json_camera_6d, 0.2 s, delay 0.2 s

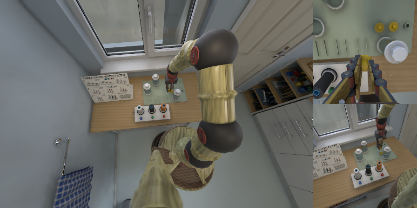R 114 -135 943, 1 36 93, 100 -8 2, 13. Camera 1065, 0 -36 -93
{"arm": {"position": [0.114, -0.135, 0.943], "rotation": [-0.081, -0.931, 0.356, 0.997, -0.079, 0.019], "gripper": 0.013}}

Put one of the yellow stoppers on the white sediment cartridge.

{"arm": {"position": [0.023, -0.087, 0.928], "rotation": [-0.082, -0.930, 0.359, 0.997, -0.077, 0.028], "gripper": 0.000}}
